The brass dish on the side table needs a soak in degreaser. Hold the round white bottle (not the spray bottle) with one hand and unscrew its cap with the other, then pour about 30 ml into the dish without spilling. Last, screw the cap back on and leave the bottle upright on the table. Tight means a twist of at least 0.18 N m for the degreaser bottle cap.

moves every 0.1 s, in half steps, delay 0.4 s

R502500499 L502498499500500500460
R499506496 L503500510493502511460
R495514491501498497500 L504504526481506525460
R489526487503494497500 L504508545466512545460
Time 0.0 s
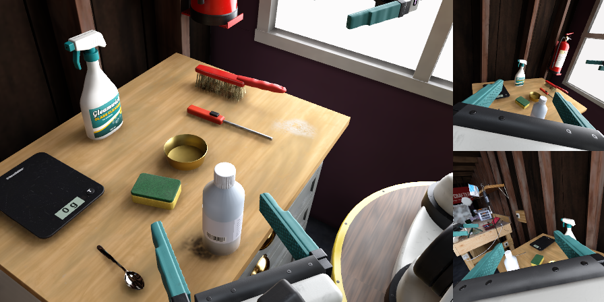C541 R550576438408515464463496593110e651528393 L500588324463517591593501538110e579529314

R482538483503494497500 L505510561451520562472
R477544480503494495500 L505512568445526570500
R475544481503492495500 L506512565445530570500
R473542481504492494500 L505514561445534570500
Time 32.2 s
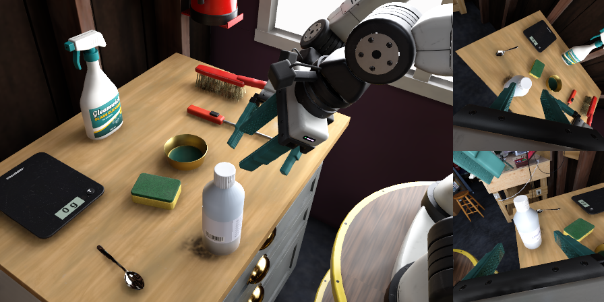C541 R520636400451557434420500560110e614535433 L512609376449582527501469595055e620532313

hold
hold
hold
hold
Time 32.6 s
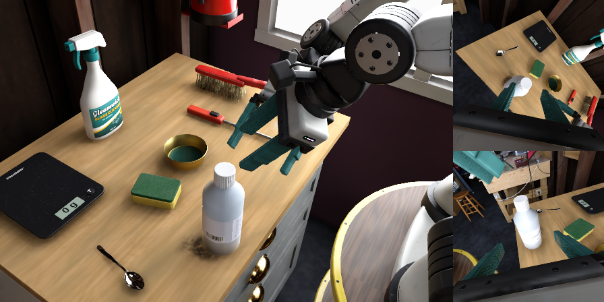C541 R520636400451557434420500560110e614535433 L512609376449582527501469595055e620532313

done
